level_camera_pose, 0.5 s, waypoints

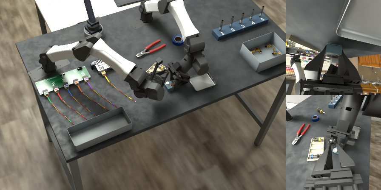R 143 1349 1174, 58 45 68, 80 -15 -58, 18. L 194 1453 1191, -58 76 -28, 44 1 -90, 39. Camera 1467, 2 79 61, 100 -3 0
R536837543558545568580485442018 L548863548442576472544501410039

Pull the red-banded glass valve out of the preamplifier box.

R527837547556564553583458463014 L548863548442576472544501410029
